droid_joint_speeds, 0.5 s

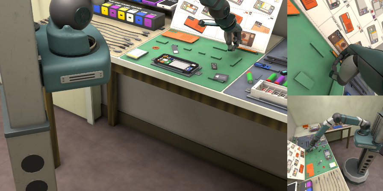R joints -22 67 70 3 -17, 723 277 20, 13 -13 -98, 81 58 3, 0, tips 17 36 106, 19 53 108, 6 44 65. Torso joints 694. Base. Camera -100 -1131 767, 26 82 -51, 95 -30 0

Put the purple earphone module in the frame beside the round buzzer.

[0.01, -0.40, 0.78, -0.22, 0.00, 1.00, 0.000, 0.000, 0.000, 0.000, 0.000, 0.000, 0.000, 0.000, 0.000, 0.000, 0.000, 0.000, 0.000]
